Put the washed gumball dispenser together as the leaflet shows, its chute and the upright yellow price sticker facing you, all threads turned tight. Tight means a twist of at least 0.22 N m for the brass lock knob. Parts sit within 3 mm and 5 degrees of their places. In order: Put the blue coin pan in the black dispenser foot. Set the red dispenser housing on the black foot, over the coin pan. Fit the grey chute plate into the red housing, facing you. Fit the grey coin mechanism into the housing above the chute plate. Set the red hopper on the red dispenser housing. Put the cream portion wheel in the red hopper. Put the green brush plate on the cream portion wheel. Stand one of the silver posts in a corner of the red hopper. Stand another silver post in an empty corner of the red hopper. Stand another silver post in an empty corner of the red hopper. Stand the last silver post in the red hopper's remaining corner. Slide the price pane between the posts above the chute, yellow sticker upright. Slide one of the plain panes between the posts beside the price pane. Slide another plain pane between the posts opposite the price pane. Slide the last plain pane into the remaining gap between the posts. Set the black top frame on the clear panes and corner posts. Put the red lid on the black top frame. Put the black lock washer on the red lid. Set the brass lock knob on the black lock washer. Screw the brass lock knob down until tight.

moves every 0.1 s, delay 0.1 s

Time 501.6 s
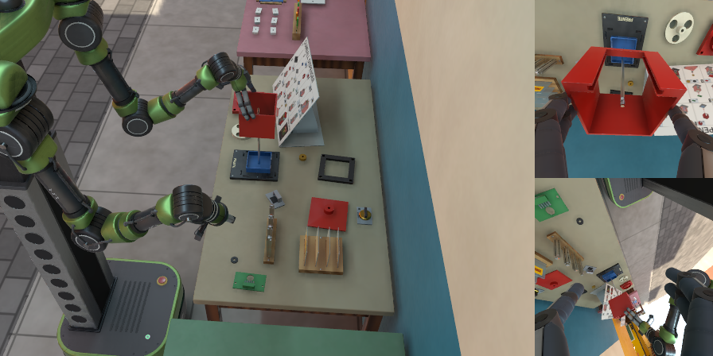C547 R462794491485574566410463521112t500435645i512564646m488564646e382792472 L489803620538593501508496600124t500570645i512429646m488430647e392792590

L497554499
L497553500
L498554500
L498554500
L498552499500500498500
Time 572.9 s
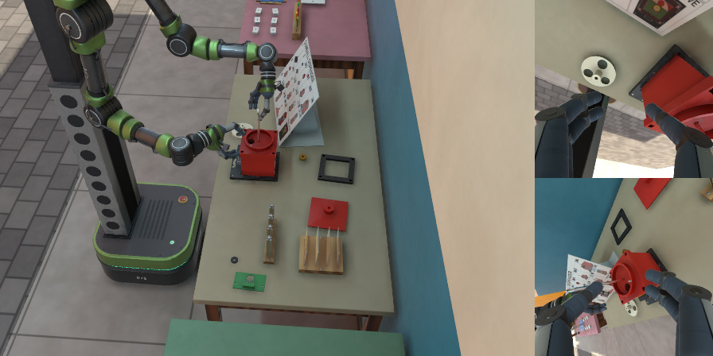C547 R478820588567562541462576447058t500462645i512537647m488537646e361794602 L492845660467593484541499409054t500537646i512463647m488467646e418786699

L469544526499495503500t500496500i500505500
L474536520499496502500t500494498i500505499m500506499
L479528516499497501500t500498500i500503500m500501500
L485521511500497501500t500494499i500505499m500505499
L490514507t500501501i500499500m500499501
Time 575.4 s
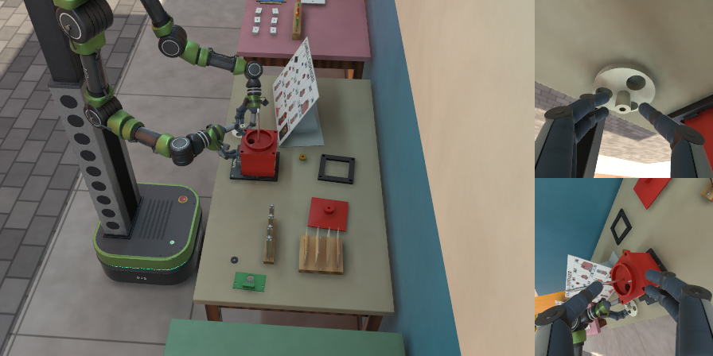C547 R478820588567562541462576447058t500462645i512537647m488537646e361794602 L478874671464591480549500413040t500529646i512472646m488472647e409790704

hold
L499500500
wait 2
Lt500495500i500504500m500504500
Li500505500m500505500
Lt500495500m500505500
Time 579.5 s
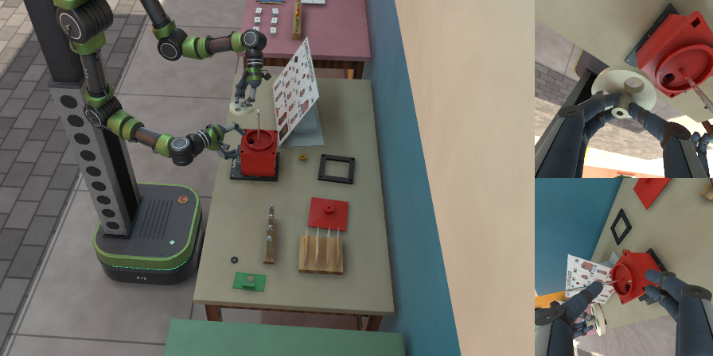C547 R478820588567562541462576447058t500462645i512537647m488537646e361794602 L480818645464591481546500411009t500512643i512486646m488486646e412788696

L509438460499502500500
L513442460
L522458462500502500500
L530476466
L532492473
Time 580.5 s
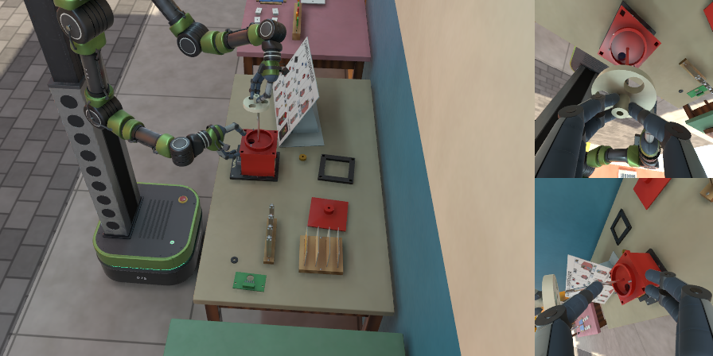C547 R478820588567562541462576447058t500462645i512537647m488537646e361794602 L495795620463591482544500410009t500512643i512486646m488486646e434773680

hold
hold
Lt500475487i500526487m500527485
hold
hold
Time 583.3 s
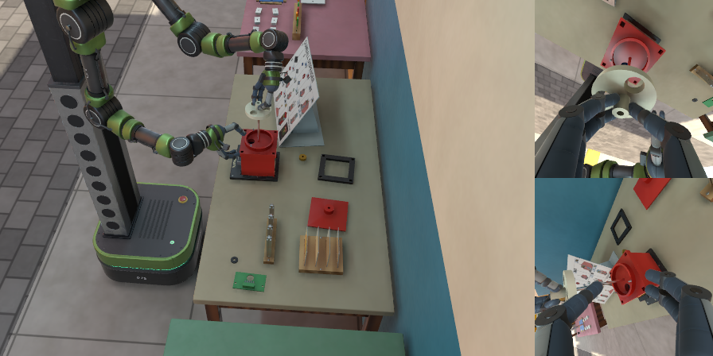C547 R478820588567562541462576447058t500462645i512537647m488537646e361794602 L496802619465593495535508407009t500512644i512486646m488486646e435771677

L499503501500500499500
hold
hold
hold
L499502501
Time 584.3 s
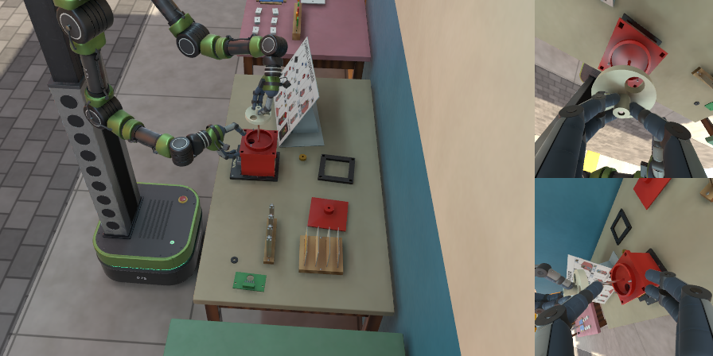C547 R478820588567562541462576447058t500462645i512537647m488537646e361794602 L496808619465594495535508407009t500513644i512487646m488487646e434772678

L499547501
L499549501
L499550501
L499548501
L499541501
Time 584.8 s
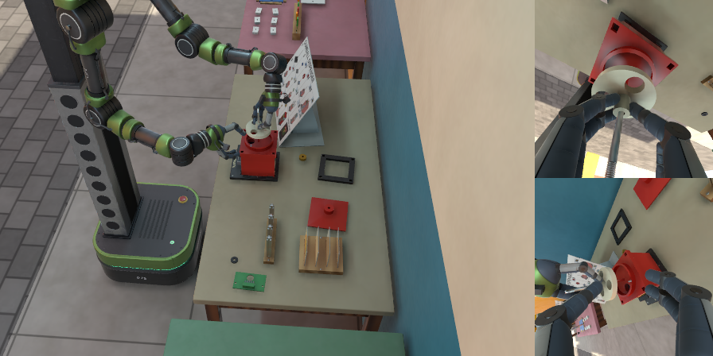C547 R478820588567562541462576447058t500462645i512537647m488537646e361794602 L496827619465593495535508407009t500513645i512487646m488487646e433774678

L499532501
L499523501
L499516501
L499510501
L499506501501500500500
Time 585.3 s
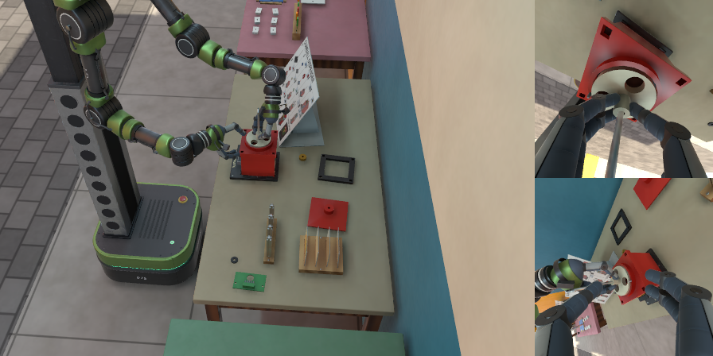C547 R478820588567562541462576447058t500462645i512537647m488537646e361794602 L496839619465594495535508407009t500513645i512487646m488487646e433773678

hold
hold
hold
L498500501
hold
hold
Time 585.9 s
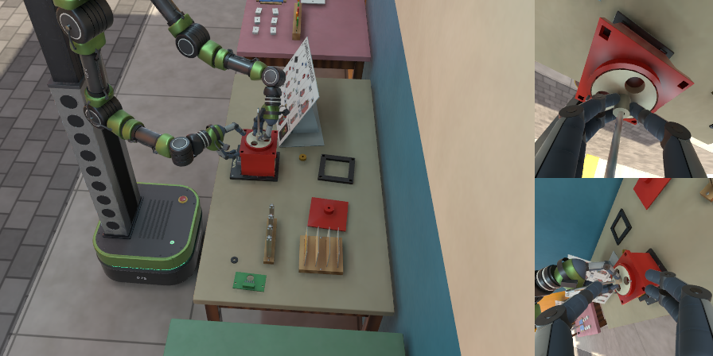C547 R478820588567562541462576447058t500462645i512537647m488537646e361794602 L496840619465594496535509407009t500513645i512487646m488487646e433773678

L499500501t500480491i500520490m500520490
Lt500493497i500507497m500507497
Lt500501500i500499500m500499500
Lt500502500i500498500m500499500
Lt500503500i500497500m500498500
Lt500504500i500496500m500497500
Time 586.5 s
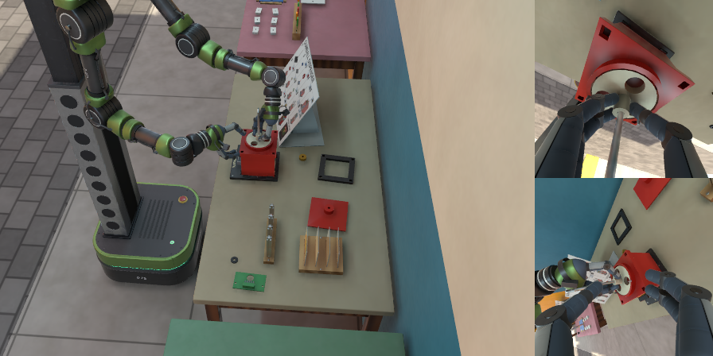C547 R478820588567562541462576447058t500462645i512537647m488537646e361794602 L496840620465594496535509407014t500516645i512485646m488484646e433773678

Lt500512500i500488500m500489500
Lt500511501m500488500
Li500493500m500492500
Lm500497500
L499498501
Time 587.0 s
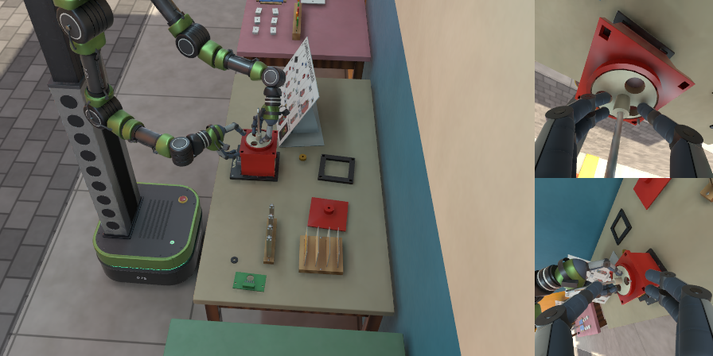C547 R478820588567562541462576447058t500462645i512537647m488537646e361794602 L496840620465594496535509407037t500527646i512473646m488473646e433773678

L502493502
L506487503
L512479504
L514475504
L512479504
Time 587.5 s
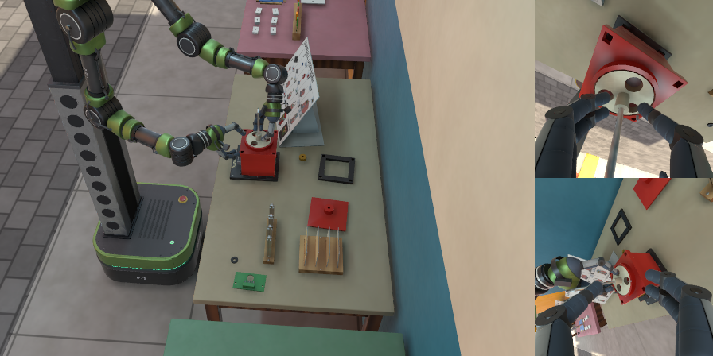C547 R478820588567562541462576447058t500462645i512537647m488537646e361794602 L498836620465594496535509407038t500528646i512473646m488473646e435772678

L508485503
hold
hold
hold
hold
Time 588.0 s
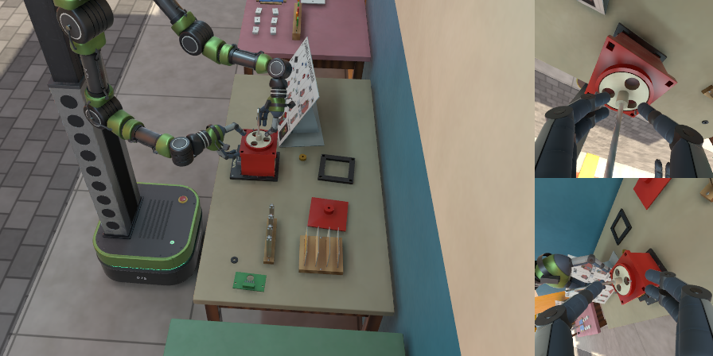C547 R478820588567562541462576447058t500462645i512537647m488537646e361794602 L501832621465594496535509407038t500528646i512473646m488473646e437770678

hold
R495501494500501503500t500499500i500501500m500501500 L504494505499500497500
R492504487500503507500 L510488510498499494500
R488512476500505513500 L517480519496499490500
R486520467499507518500 L522474526495499486500
R485529460500509522500 L527468534494499483500
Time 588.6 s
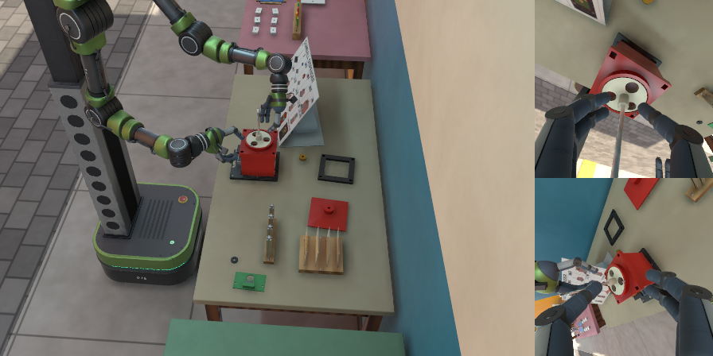C547 R475822583563567539455573448059t500461645i512538647m488537646e361794602 L505828624471596493536504407038t500528646i512473646m488473646e436771680

R485535455500511526500 L530464540494499480500
R486539452500513528500 L533461544493499478500
R486541450500515529500 L533460545493498477500
R487542450500517529500 L532460545492498476500
R487542450500518529500 L532460545492498475500
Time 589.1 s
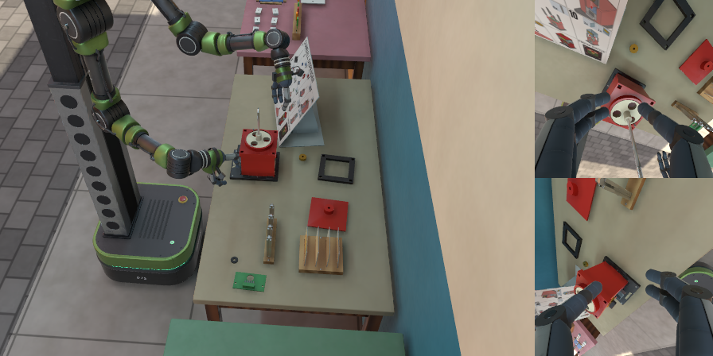C547 R470837565541586531425551458059t500461645i512538647m488537646e368795598 L518814639499599484537485408038t500528646i512473646m488473646e432777689

R487543451500519528500 L532460546492498475500
R487543452500519527500 L532460546492498475500
R488540455500517524500 L531460546492498475500
R489536460500515520500 L531460545492498475500
R491529468500512516500 L531459545492498476500
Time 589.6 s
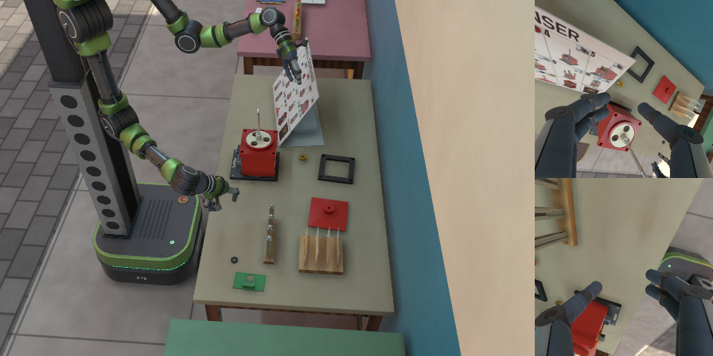C547 R464855545515596526404520480059t500461645i512538647m488537646e377794589 L532798657532591474530464412038t500528646i512473646m488473646e428781698

R493523475499510512500 L531459544493499477500
R495516482499507508500 L528461541493499479500
R496511489499505505500 L524464536494499481500
R498506493499503503500 L519470529495499485500
R498503497 L514475521496499488500
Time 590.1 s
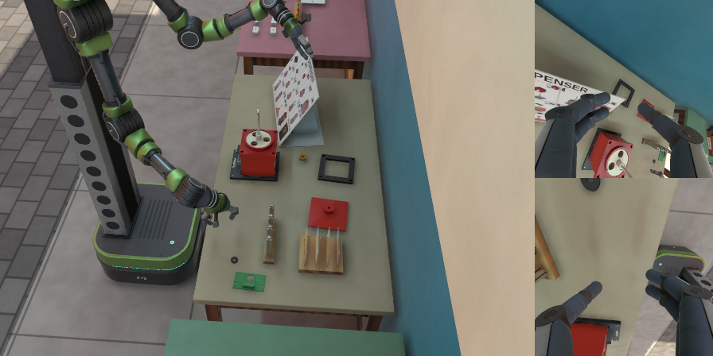C547 R462863537504597525401506492059t500461645i512538647m488537646e383793583 L544783672557575466519448416038t500528646i512473646m488473646e428781705

L509481514497499492500
L505486508498499494500
L502490505
hold
hold
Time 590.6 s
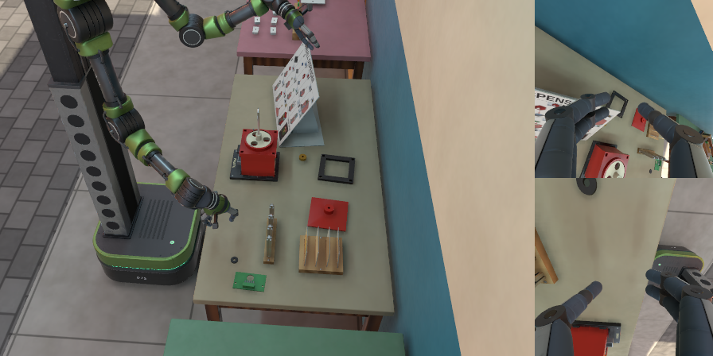C547 R462863536503597524400505492059t500461645i512538647m488537646e383793582 L548776677564568465514444418038t500528646i512473646m488473646e429781708

hold
hold
B501497500
B503488500
B506476500
B509463501
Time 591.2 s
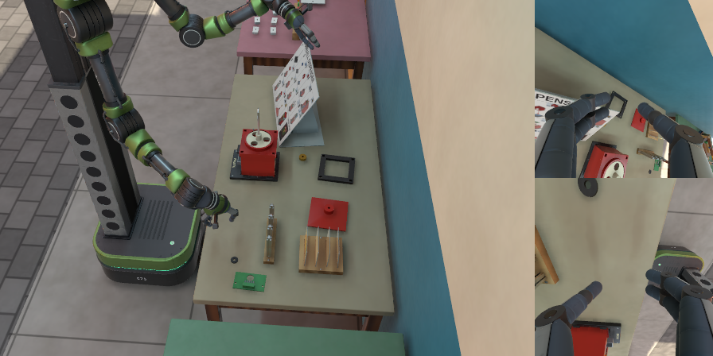C547 R462863535503597524400505492059t500461645i512538647m488537646e384793580 L548776676565567465514444419038t500528646i512473646m488473646e430781706

B512453501
B513445500
B514441500
B515440501
B515442501
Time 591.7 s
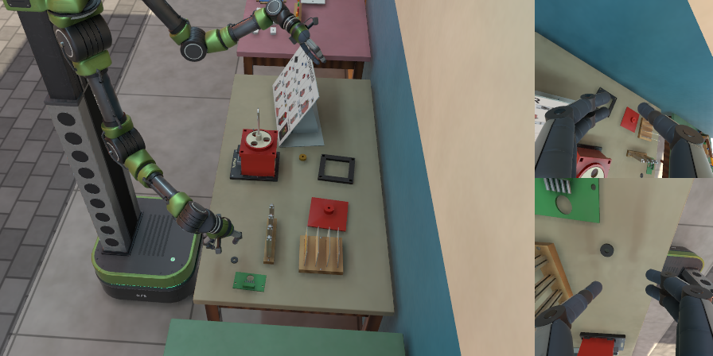C547 R467864508503597524400505492059t500461645i512538647m488537646e388793554 L552776649565568465514444418038t500528646i512473646m488473646e433781680

B513447501
B511455500
B509465500
B506476500
hold
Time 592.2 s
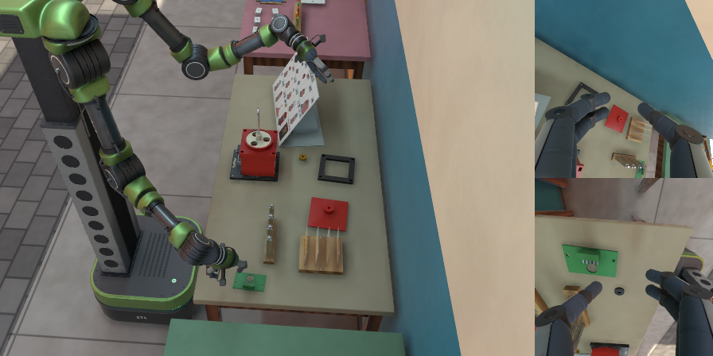C547 R471864482503597524400505492059t500461645i512538647m488537646e392793528 L557776623565568465515444418038t500528646i512473646m488473646e438781654

hold
hold
hold
hold
hold
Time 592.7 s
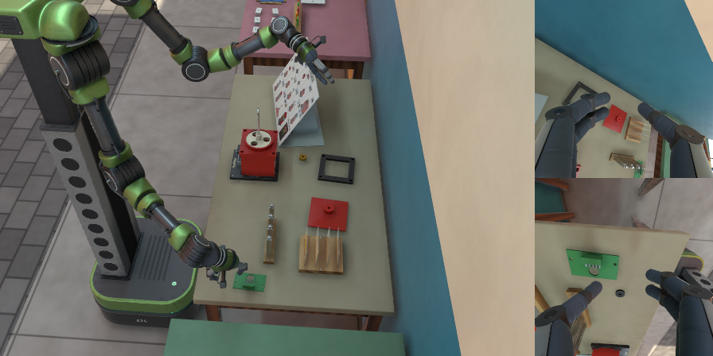C547 R471863481503597524400505492059t500461645i512538647m488537646e393793526 L557776623565568465515444419038t500528646i512473646m488473646e438781652

hold
hold
hold
hold
R507500500
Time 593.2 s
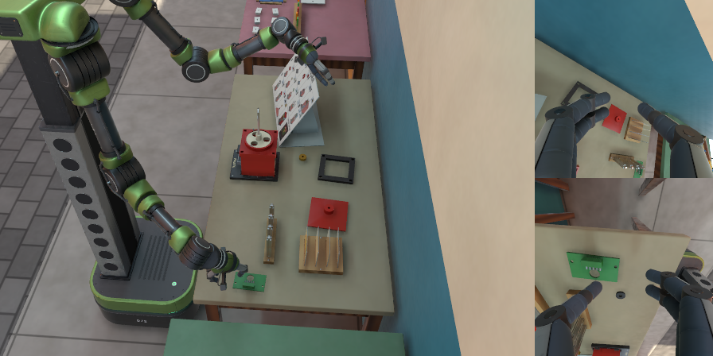C547 R471864479503597524400505492059t500461645i512538647m488537646e393793526 L557776621565568465515444418038t500528646i512473646m488473646e438781651

R517503498
R529508496
R536512495
R535514496
R529513497
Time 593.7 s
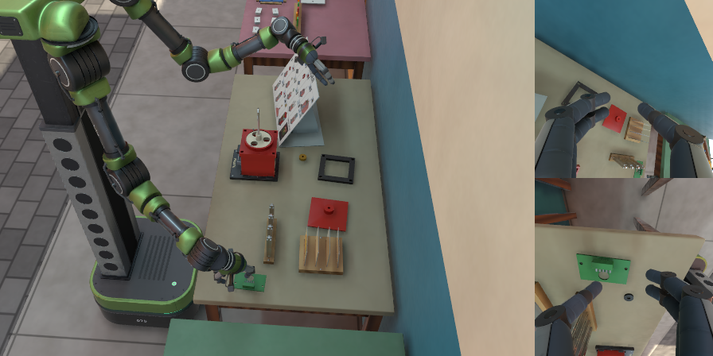C547 R479866479503597524400505492059t500461645i512538647m488537646e398791521 L557776621565568465515444418038t500528646i512473646m488473646e438781651

R521510499
R513507499
R507504500
R503502500
hold
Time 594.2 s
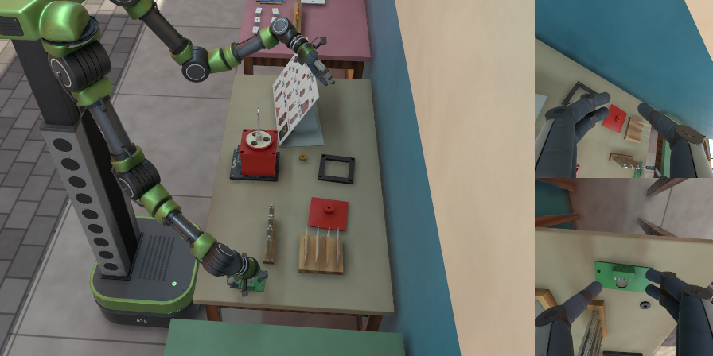C547 R487870478503597524400505492059t500461645i512538647m488537646e406788516 L557776621565568465515444418038t500528646i512473646m488473646e438781651

hold
hold
hold
R499505501
R499511502500499499500
R499519502
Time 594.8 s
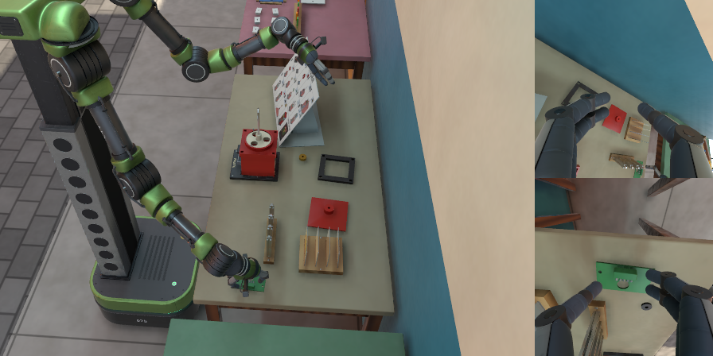C547 R488871478503597524400505492059t500461645i512538647m488537646e407788516 L557776621565568465515444418038t500528646i512473646m488473646e438781651

R499523502
R499520501
R499515501
R499508500
hold
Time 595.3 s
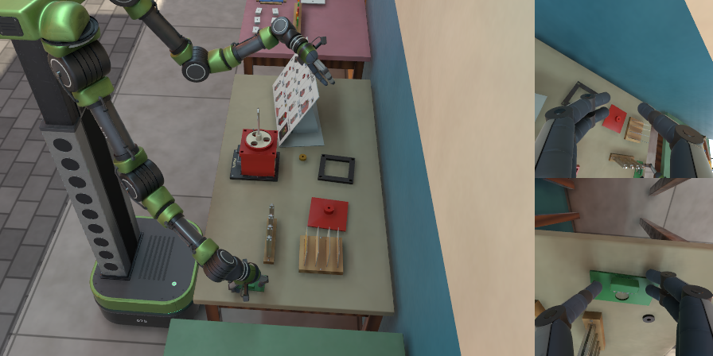C547 R488878478504597524401506491060t500461645i512538646m488537646e410786513 L557776621565568465515444418038t500528646i512473646m488473646e438781651

hold
hold
hold
Rt500504500i500496501m500496500
Rt500512500i500488500m500488500
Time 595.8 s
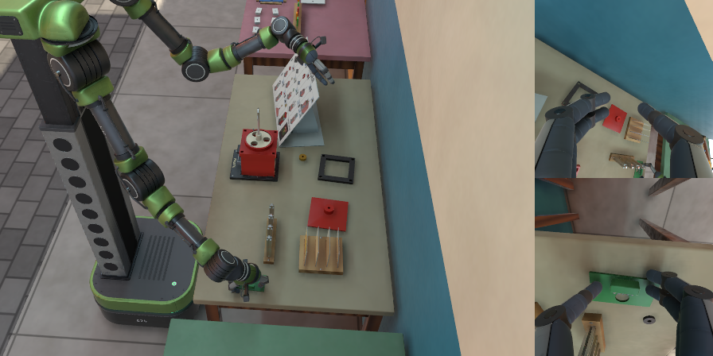C547 R488879478503597524401505491060t500461645i512538646m488537646e410786513 L557776621565568465515444419038t500528646i512473646m488473646e438781652

Rt500512500
Rt500512500m500488500
Rt500505500i500489501m500490500
Rt500499500i500489501m500501500
R499502502500500499500t500499500i500489501
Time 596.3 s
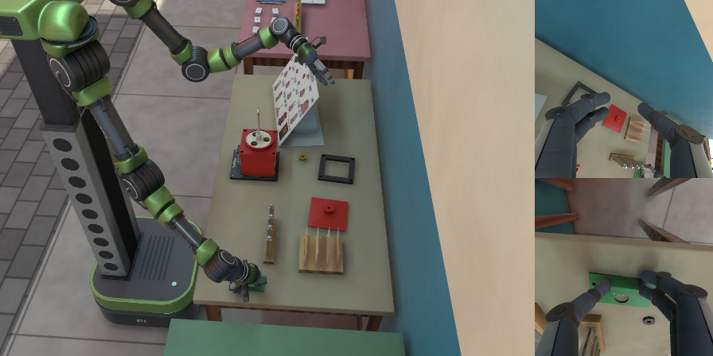C547 R488879478503597524401505491038t500474646i512530646m488526647e410786513 L557776621565568465515444418038t500528646i512473646m488473646e438781651

Rt500514496i500495499m500490497
Rt500527490i500486495m500479494
Rt500534483i500479491m500471489
Rt500530485i500483493m500469489
Rt500528486m500465487
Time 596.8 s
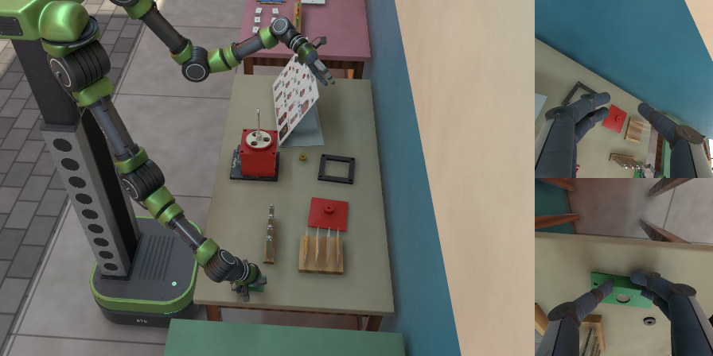C547 R488879478503597523401505491025t500479644i512513642m488528646e410786513 L557776621565568465515444418038t500528646i512473646m488473646e438781651

Rt500526488i500497500m500465488
Ri500500501m500464487
hold
hold
R498497501
R497492502499498499500
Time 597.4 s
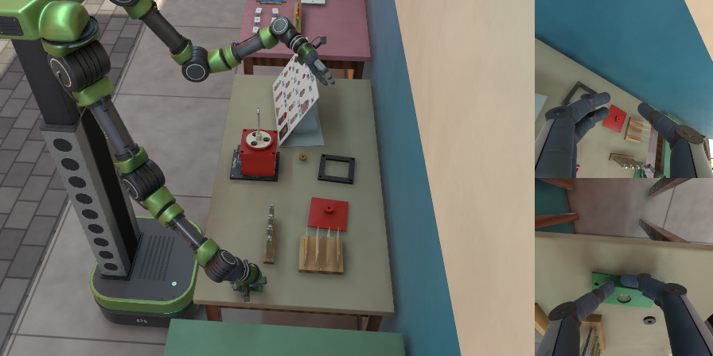C547 R488879478503597524401505491019t500481643i512505639m488530646e410786513 L557776621565568465515444418038t500528646i512473646m488473646e438781651

R496487506494491499500 L499499500
R495482511489484498500t500522491i500501501
R493479517484477498500t500515495i500506503m500466489
R491477523482472498500t500509498i500510504m500471491
R491477526481470499500t500505499i500512504m500475493
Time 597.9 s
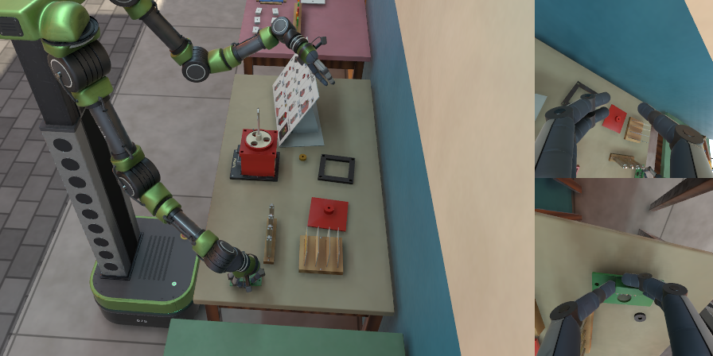C547 R487874481501599513404505474021t500481644i512508641m488530647e405789518 L557776621565568465515444418038t500528646i512473646m488473646e438781651

R492478527480469499500t500508498i500508502
R493479527480468498500m500478494
R494480527481468498500m500480494
R495481527481467498500t500512496
R496481527481467498500
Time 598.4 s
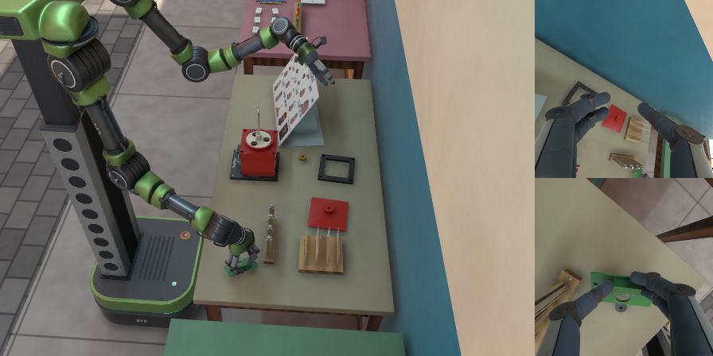C547 R484865491504599486424494436028t500478645i512517644m488528647e395793530 L557776621565568465515444418038t500528646i512473646m488473646e438781651

R497481527481467498500
R497482526482468498500
R498482526482468498500
R499482525482467499500t500514495i500498499m500478493
R501482525482467499500t500512496i500499500m500479494
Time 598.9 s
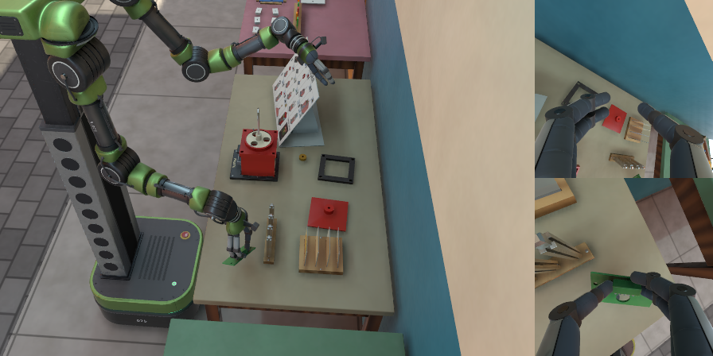C547 R483858501518592466458476413028t500478645i512517644m488528647e387794536 L557776621565568465515444418038t500528646i512473646m488473646e438781651

R502482525482467499500t500513496i500498500m500478493
R503482525482467499500t500517494i500496499m500475492
R503483524483466499500t500513496i500499500m500478493
R505482524483466499500t500516494i500498499m500475492
R506482524483466499500t500519493i500497499m500473491
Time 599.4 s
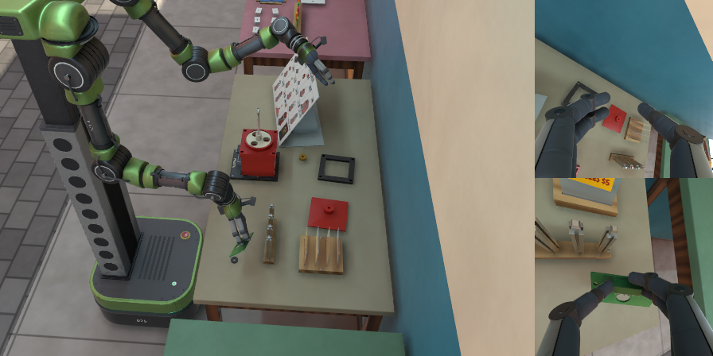C547 R485851510537582457499454411026t500478645i512514643m488528647e380795539 L557776621565568465515444418038t500528646i512473646m488473646e438781651

R507482523483466500500t500518493i500498499m500474491
R508483523483466500500t500514495i500501500m500476492
R509483522483466500500
R509483522484466501500t500511497i500504501m500478493
R511483522484466501500t500510497i500504501m500479493
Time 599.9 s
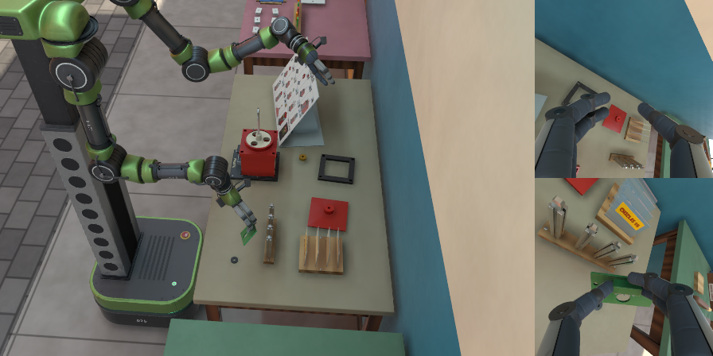C547 R489844519558572461536435433026t500478645i512514643m488528647e377795539 L557776621565568465515444419038t500528646i512473646m488473646e438781651

R512482522484466502500
R514482522483467502500t500511497i500501501
R515481523483467502500t500512496
R516481523483466503500
R517481523483466504500
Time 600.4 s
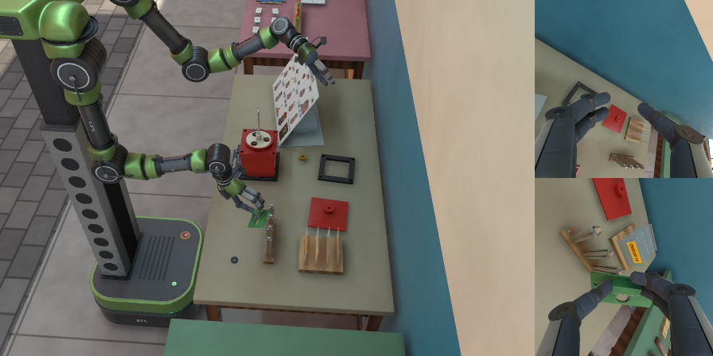C547 R495837528571566475560425472028t500477645i512517644m488527647e379795539 L557776621565568465515444418038t500528646i512473646m488473646e438781651

R518481523483466504500
R520481524483467505500
R521481525483467505500
R523480527483467506500
R524480528483467507500
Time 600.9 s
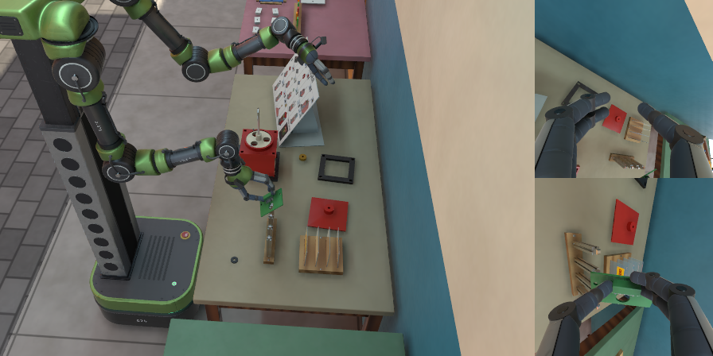C547 R503830538574567494567428519028t500477645i512517644m488527647e387794540 L557776621565568465515444418038t500528646i512473646m488473646e438781651

R525479529483468507500t500514496i500498499m500478493
R524480530484470507500t500512496i500500499m500479493
R522481530486474507500
R517484528489478506500i500501500
R513487523491483505500
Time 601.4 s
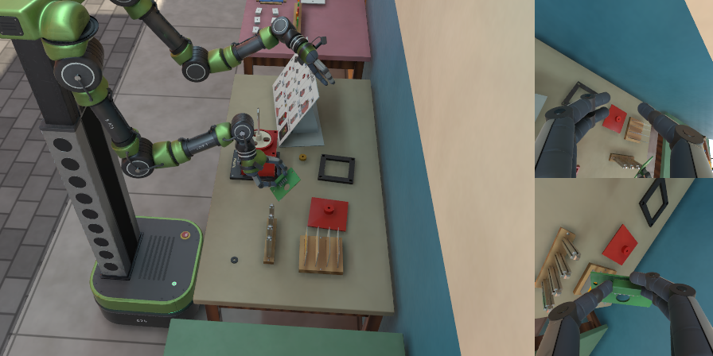C547 R512823550567574508557443559028t500477645i512516643m488527647e401792542 L557776621565568465515444418038t500528646i512473646m488473646e438781651

R508491517493488503500
R505493511495492502500
R502496507
hold
R500498501500499500500
